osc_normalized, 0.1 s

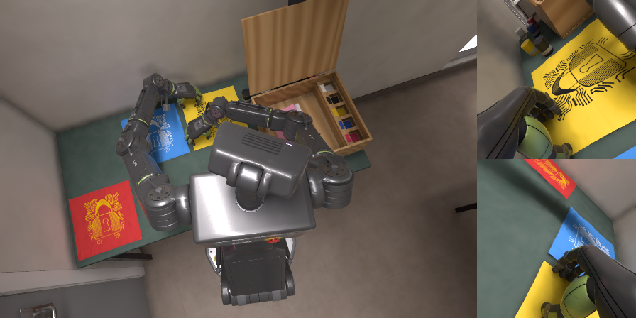R 395 161 15, 2 1 -100, -22 97 1, 49, tips 15 15 124, 21 79 125, 4 79 125, -12 79 122, -28 82 109. L 571 191 15, 0 0 -100, -19 98 0, 48, tips 15 -15 125, 21 -78 126, 4 -78 125, -13 -79 121, -28 -81 109. Base. Camera -116 24 1194, 32 -1 -95, -12 -99 -3

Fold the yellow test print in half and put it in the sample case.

[-0.001, 0.000, -0.006, 0.000, 0.000, 0.000, -0.02, 0.000, 0.000, 0.000, 0.000, 0.000, 0.000, 0.000, 0.000, 0.000, 0.000, 0.000, 0.000, 0.000, 0.000, 0.000, 0.000, 0.000, 0.000, 0.000, 0.000, 0.000, 0.00, 0.000, 0.000, 0.000, 0.000, 0.000, 0.000, 0.000, 0.000, 0.000, 0.000, 0.000, 0.000, 0.000, 0.000, 0.000, 0.000, 0.000, 0.000]
